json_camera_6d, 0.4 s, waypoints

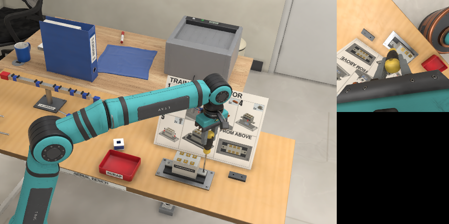R 145 98 1504, -6 78 63, -81 33 -48, 31. Camera 1230, 6 -78 -63
{"arm": {"position": [0.145, 0.098, 1.504], "rotation": [0.580, 0.538, -0.612, -0.813, 0.329, -0.480], "gripper": 0.031}}

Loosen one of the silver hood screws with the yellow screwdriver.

{"arm": {"position": [0.147, 0.097, 1.503], "rotation": [-0.347, 0.577, -0.739, -0.937, -0.256, 0.240], "gripper": 0.022}}
